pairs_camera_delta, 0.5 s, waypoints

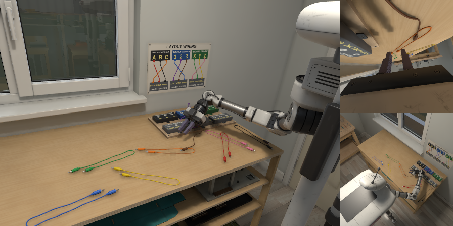R 68 89 1154, -62 75 -22, 66 36 -66, 26. Base. Camera 616, 7 -91 -41

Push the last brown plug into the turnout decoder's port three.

position x=+0 y=+18 z=-28 rotation rx=+0.8 ry=-0.2 rz=-0.7 grip=-9 | base forward=+0 left=+0 turn_left=+0.0
